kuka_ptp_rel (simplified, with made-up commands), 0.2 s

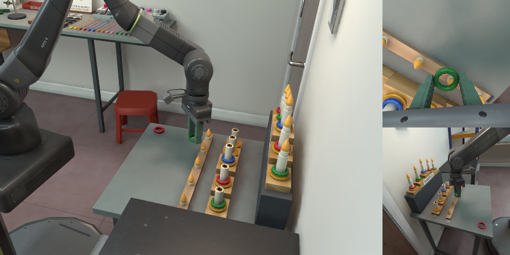R joints 63 46 76 0 58 -18, 258 -523 96, 0 0 -100, 70 72 0, 37. Torso joints 420. Base. Camera -545 -816 680, 78 30 -54, 38 -93 4

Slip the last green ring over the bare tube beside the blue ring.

PTP_REL {A1 0.64, A2 3.21, A3 -9.23, A4 0.04, A5 6.09, A6 -8.63}
GRIP(35.1)
